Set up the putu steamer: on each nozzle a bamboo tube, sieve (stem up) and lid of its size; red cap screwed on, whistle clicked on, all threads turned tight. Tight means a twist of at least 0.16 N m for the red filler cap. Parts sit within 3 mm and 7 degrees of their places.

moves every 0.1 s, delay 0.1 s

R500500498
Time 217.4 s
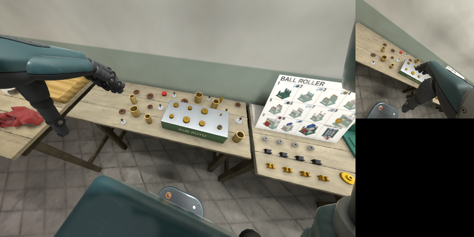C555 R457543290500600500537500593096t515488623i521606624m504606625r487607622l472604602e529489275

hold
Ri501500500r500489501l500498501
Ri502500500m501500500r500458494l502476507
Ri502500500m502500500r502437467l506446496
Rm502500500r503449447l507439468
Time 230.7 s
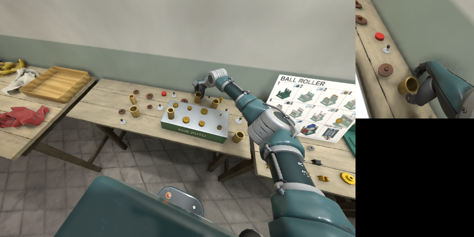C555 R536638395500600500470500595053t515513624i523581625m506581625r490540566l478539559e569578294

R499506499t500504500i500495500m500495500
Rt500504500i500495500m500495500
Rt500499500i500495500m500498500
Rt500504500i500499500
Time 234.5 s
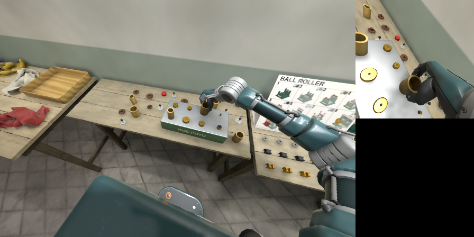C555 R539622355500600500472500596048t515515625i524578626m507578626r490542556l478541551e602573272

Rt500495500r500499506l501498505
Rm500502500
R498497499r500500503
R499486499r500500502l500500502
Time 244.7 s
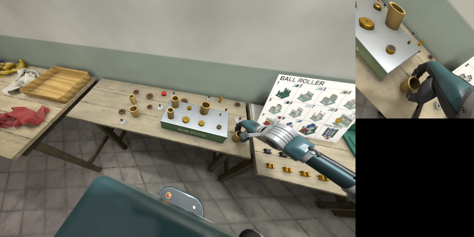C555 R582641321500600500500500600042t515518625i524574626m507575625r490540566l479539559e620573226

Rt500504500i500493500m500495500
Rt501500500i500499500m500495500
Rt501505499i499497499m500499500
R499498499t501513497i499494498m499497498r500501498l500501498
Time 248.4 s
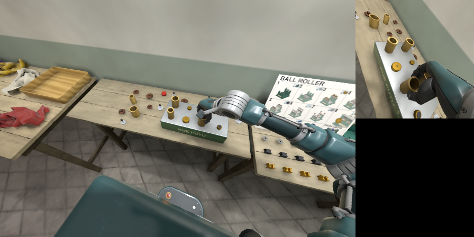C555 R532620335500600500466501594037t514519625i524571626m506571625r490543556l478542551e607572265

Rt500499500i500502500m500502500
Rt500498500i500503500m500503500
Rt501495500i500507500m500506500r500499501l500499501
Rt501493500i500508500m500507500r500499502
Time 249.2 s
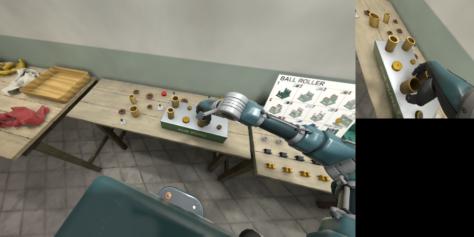C555 R532622335500600500466500594055t515511625i524581626m506580625r490541561l478540555e607573265

R502476500500501500500t500504500i500497500m500497500r500499504l500499504
R517475505500503500500t500509500i500492500m500491500
R535483509500505500500t500512500i500488500m500488500r500500501
R547496512500507500500t500511500i500488500m500488500
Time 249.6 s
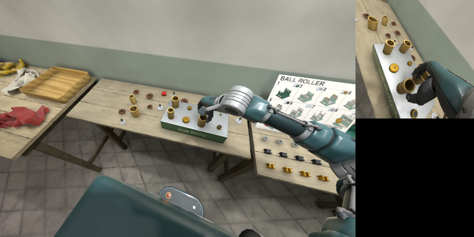C555 R535614336500600500468500595048t515515625i524578626m506577625r490540566l478539559e609570264

R550508512500507500500t500502499i500497499m500498499
R550515513500507500500t501508498i499495499m500496499r500500498l501500499e511500478
R549518513501507500500t500503500i500498500m500498500r499500500l501500500e509501480
R548520513501508500500t500503500i500497500m500498500r499500500e506503484
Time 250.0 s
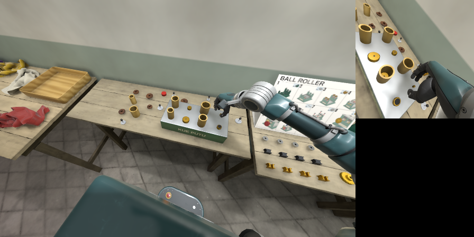C555 R555616341499600500477500597029t515525624i524568625m506568625r490540566l478539559e614568255

R547522512500508499500t500507499i500495499m500495499r500500498l500501498
R546523512500508499500t500499500i500499500m500499500r501500500l500500501
R546525512500507500500t500505499i500497499m500497499r501500500l500500499
R545528511501507500500t500497501i500502501m500502501r500500502l500500501
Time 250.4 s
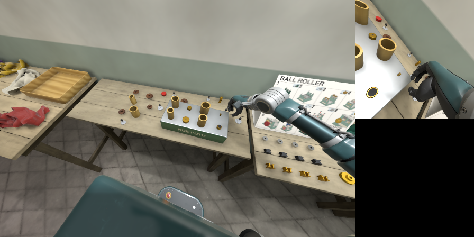C555 R575625346500600500488500599018t515531623i523563625m506564624r490540564l479539558e615570249

R541528511501507500500l500500501
R530527508501505499500
R519522505500503499500i500501500
R509514502500502499500
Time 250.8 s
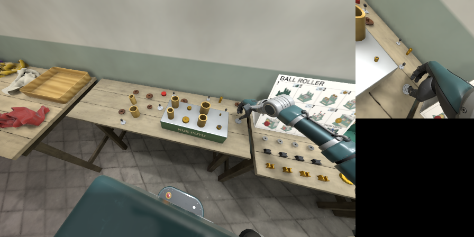C555 R593638351499600500497500600022t515529624i523565626m506565625r490540566l478539560e614575248

hold
hold
hold
hold
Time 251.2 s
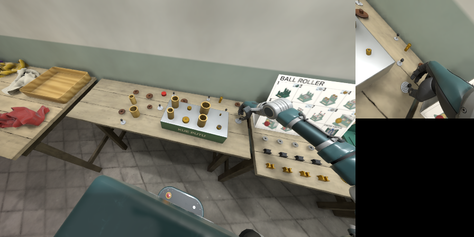C555 R595640351500600500499500600023t515528624i524566625m506565625r490540566l478539560e614576249

hold
hold
hold
R498498500
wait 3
R500505499
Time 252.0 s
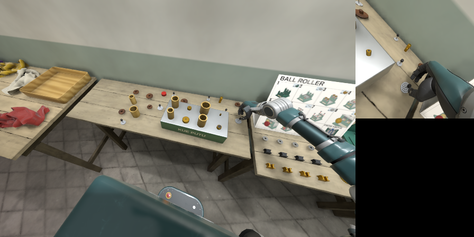C555 R594640351500600500499500600023t515528624i524566625m506565625r490540566l478539560e614576249

R500511499t500503500i500497500m500497500
R500513499t500505500i500495500m500495500e499502502
R499510500i500495500m500495500
R499506500500500500500t500504500i500494500m500495500
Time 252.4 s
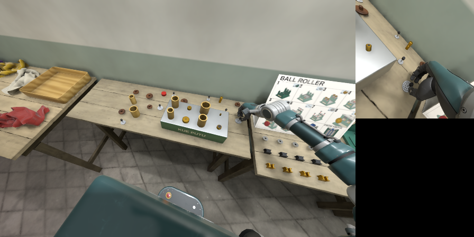C555 R595644351500600500499500600016t515532624i524562626m506562625r490540566l478539560e614576249

R498504499t500504500i500494500m500495500
Rt500504500i500494500m500495500
Rt500504500i500494500m500495500
Rt500499500i500494500m500494500
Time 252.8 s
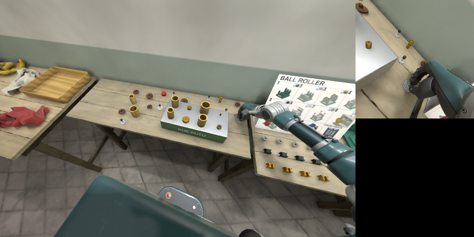C555 R595645351500600500499500600006t515535625i524556626m506556626r490540566l478539560e614577250

Rt500504499i499498499m500498499r500500499
R499497499t500509497i499497498m500498498r500500497l501500498
R497486499499499500500t501515495i499497497m500497497
R493471500499498500500t501512496r500500497l501500497
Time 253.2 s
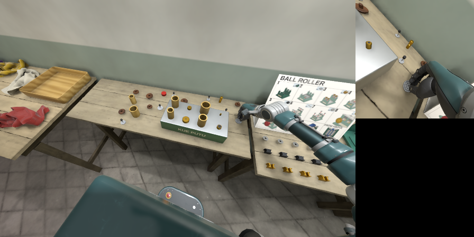C555 R595644351500600499498501600003t515537624i524554625m506556626r490540564l479539558e614576249

R482458501498496499500t501511497i499494498m499493497r500500497l501500497
R471454502497495499500r500500497
R461454503497494499500r500500497l500500498
R455459503497493500500r500500497l500500498e494484521
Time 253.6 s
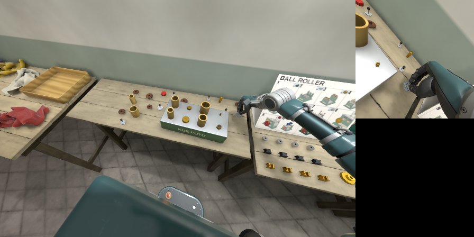C555 R584626352501600496492504600002t516538624i524553625m506555625r490540561l479539555e614570253

R451464503496493500500e492484523
R449468503496493499500r500501497l500501498
R447471503496493499500
R446473503496493499500
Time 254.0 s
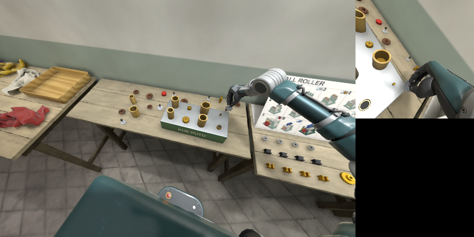C555 R565613354502600491482509598002t516538624i524553625m506555625r490541558l479540553e610564263

R444476503496493500500i498495498r500501499l500501498
R445479503497494500500e478489531
R453485502498495500500e480489526
R463490502498496500500r499501499l500501500e483493520
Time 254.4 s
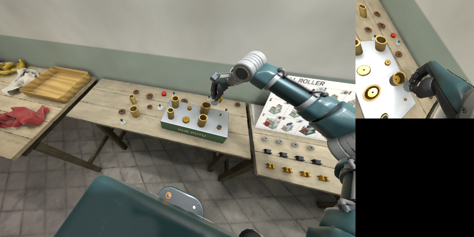C555 R545605355503599488474513596002t516538624i524553625m506555625r490541557l478541551e604561273

R479496500499498500500
R492498500
hold
hold
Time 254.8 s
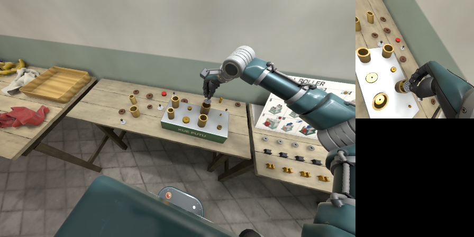C555 R538603356504599486472514595002t516538624i524553625m506555625r490542556l478542551e599559279

hold
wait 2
R498506500
R497511500
R497514500
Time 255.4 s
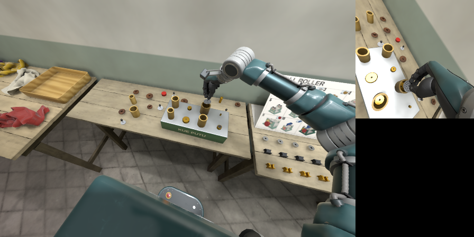C555 R538605356504599486472514595002t516538624i524553625m506555625r490542556l478542551e599560279

R498512500
R498512499
R499512499
R499512498503500500500
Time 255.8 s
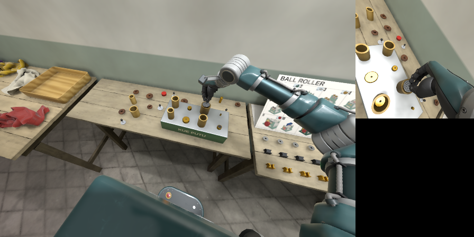C555 R538611356504599486472514595002t516538624i524553625m506555625r490542556l478542551e599563278

R500511497506500501500t500508498i499496499m500495498r500501500
R500511496508500502500t500503499i500499499m500498499
R500510496508500502500t500499500i500501500m500501500r500499500
R499507497t500499500i500501500m500501500r500499500
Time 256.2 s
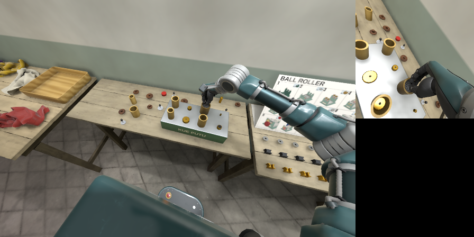C555 R538615355502600495472506596003t516537624i524554625m506555626r490543556l478542551e601566275

R498502499502500501500t500498500i500502500m500502500
Rt500498500i500502500m500502500
Rt500494500i500507500m500506500r500500501l500499501
Rt500493500i499510500m500508500r500499504l500500503
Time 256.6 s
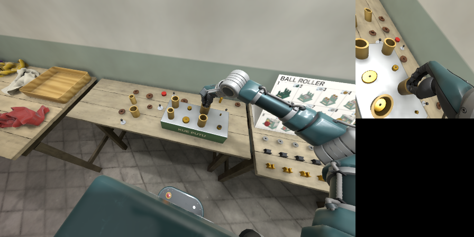C555 R538616355501600498472502596008t515535625i524557625m506558626r490542556l478542551e602568273

Ri500508500l500499504
Ri500505500m501504500r500499507
R500499499i500504500l501498504
R506495502r500500504
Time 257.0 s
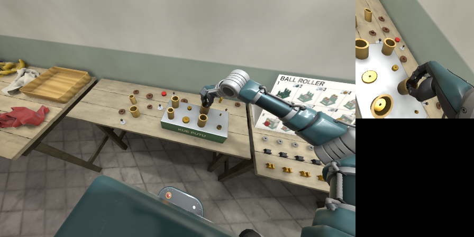C555 R538616355501600498472502596022t515529624i524565625m506565625r490540564l478540556e602568273

R514492505500501500500m500501500r500500502l501499503
R527499509500503500500i500500501
R537510512501503500500r500500501l500500502
R543519514501504500500i500499500e508505488
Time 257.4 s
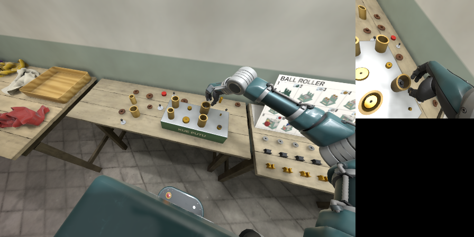C555 R546615358501600498474502597024t515528625i524567626m506566625r490540566l479539559e604567272

R542523514501504500500e505505492
R541526514501504500500
R539528513501504500500
R537530513501504500500
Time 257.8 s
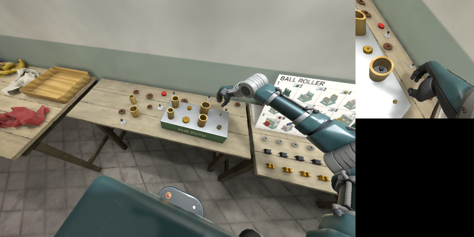C555 R564625364500600499479501598023t515528625i523566625m506566625r490540566l478539560e606570268

R533530512501504500500
R524529508501503500500
R515523504501502499500
R506513502
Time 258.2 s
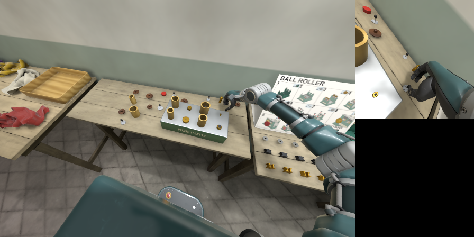C555 R577639368500600500484500599023t515528625i523566625m506566625r490540566l478539560e604576267

R501504500
hold
R499499499
hold
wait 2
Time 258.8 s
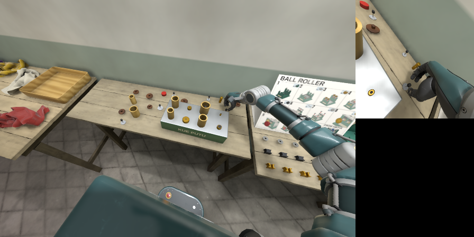C555 R578640368500600500484500599023t515528625i523566625m506566625r490540566l478539560e604577267

R499505500
R499510500t500503500i500498500m500497500
R499512499t500505500i500495500m500495500
R499510499t500505500m500495500
R499507499t500505500i500495500m500494500
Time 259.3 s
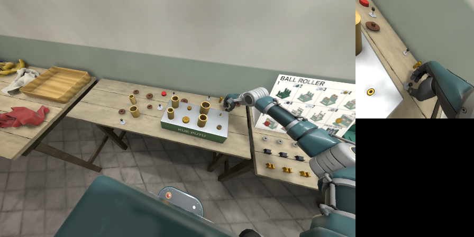C555 R578644368500600500484500599017t515531625i524563625m506563626r490540566l478539560e603579267

R498504500t500505500i500495500m500494500
R498501500t499505500i500495500m500494500
Rt499505500i500495500m500494500
Rt499500500i500495500m500499500
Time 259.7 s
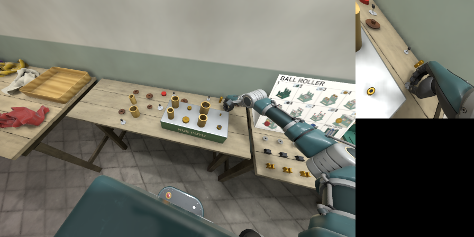C555 R578646368500600500484500599007t515536625i524558626m506557626r490540566l478539560e603580267

Rt501505498i500498499m500498498
Rt501510496i499497498m500496497r500500498l501500498
Rt502512496r500500497
R498492499t501508498l501501497
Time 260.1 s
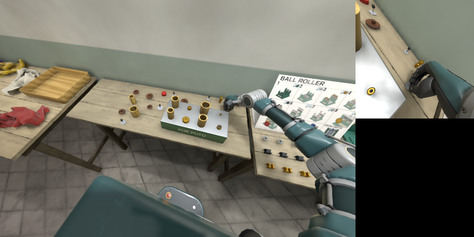C555 R578646368500600500484500599003t515538624i524557625m507555625r490540565l479539559e603580267

R497478499500499500500r500500497e504488501
R491462498499498500500i499495499r500500497l501500498
R483452495499496500500i499495498l500500498
R473450493498495499500r500500497l500500498
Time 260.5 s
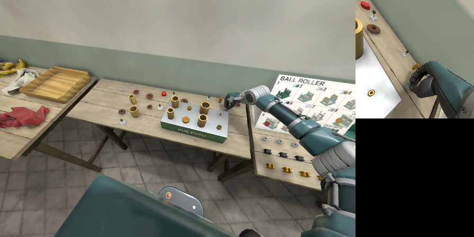C555 R577638368500600499483501599003t516538624i524557625m507555625r490540562l479540556e604576267

R465452491498495499500t501509497l500500498
R458457490498495499500t501510496m499496498r500501497l500501498
R454461489497494499500t501511496i499495498m499495498r500501497l500501498e495481512
R451466488497494499500i498494498l500501498e492481515
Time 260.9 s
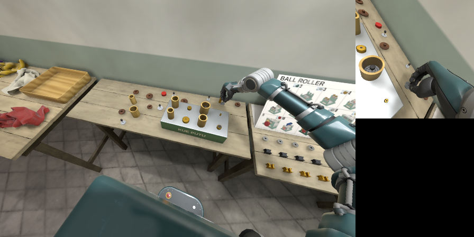C555 R564619365501600497476503597003t516538624i524557625m506555625r490540559l479540554e605568269

R449470488497494500500t501509497i498493498r500501498l500501498e489483517
R447474487497494500500t500507498m500498499
R445477487498494499500t501508497r500501499
R443481486498494499500r499502499
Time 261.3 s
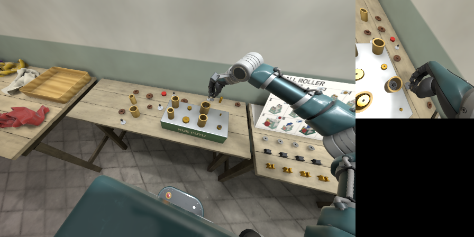C555 R544606360502600494468507595002t516539624i524557626m506553624r490542556l478542551e601560276

R443484486498494499500t501509497
R442489486497494500500t500508498
R441493486498494500500t500506498i499494498m501500500
R442499486498494499500e470495522
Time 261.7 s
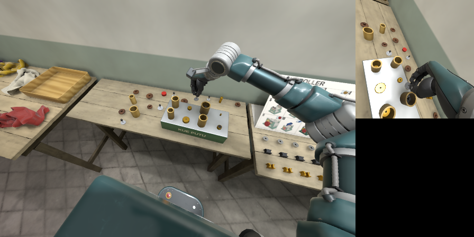C555 R521599355504599491460510591002t515539624i524557626m506553624r490543556l478542551e592557285

R442504486498495499500r500500501e465496523
R448508487498496500500
R458511489499497500500
R473509493499498500500
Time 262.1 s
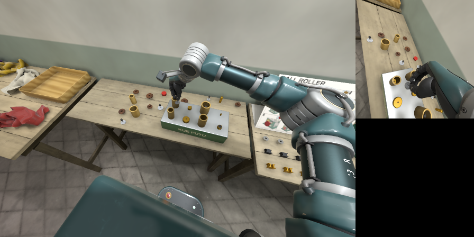C555 R498600350506599488454513588002t515539624i524557625m507554625r490543556l478542551e579556294

R487505496
hold
hold
hold
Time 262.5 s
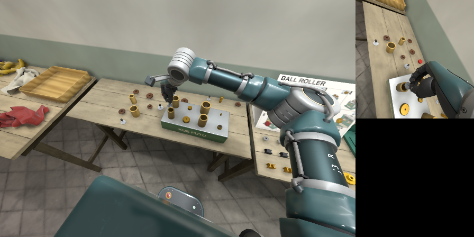C555 R491602348506599487452514587002t515539624i524557625m507554625r490543556l478542551e574557297

Rt501507498m500498500r500500499
Ri498493498
Ri498493497m500498499
Rt501508498
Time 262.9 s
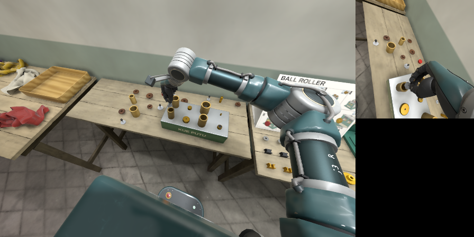C555 R491602348506599487452514587002t516538624i524557626m507554625r490543556l478542551e574557297

hold
hold
R500500499t501508497
hold
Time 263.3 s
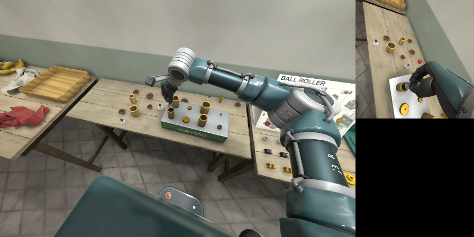C555 R491602348506599487452514587002t516538624i524557625m506554625r490543556l478542551e574557297

hold
hold
R499507499
R500514499500500499500
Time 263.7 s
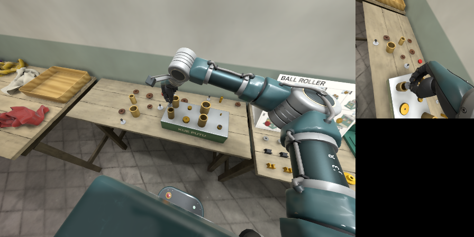C555 R492602348506599488452514587002t516538624i524557625m506554625r490543556l478542551e574558297

R500517498
R500514499
R499512499
R499511499
